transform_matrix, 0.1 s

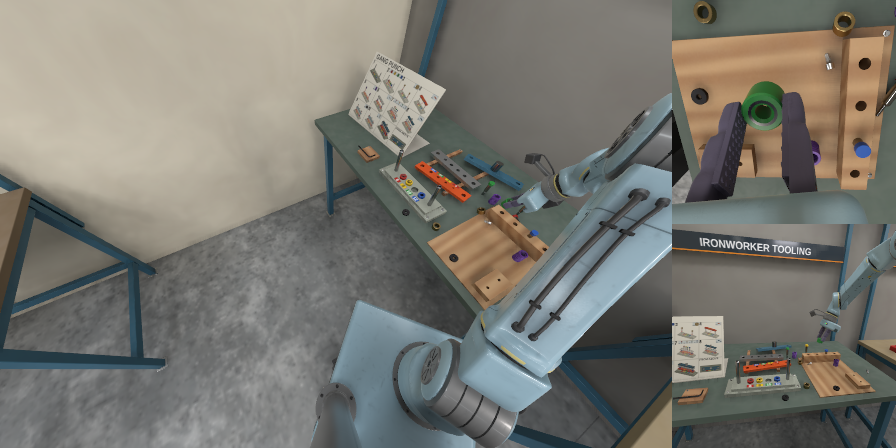R 586 -130 186, 23 37 -90, 84 -54 0, 27. Camera 5 210 700, 51 20 -84, 36 -93 0
matrix: 0.483 0.845 0.232 0.586 0.761 -0.535 0.366 -0.130 0.433 0.000 -0.901 0.186; gripper: 0.027

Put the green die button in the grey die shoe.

matrix: 0.463 0.863 0.204 0.607 0.790 -0.506 0.346 -0.080 0.402 0.001 -0.916 0.185; gripper: 0.001
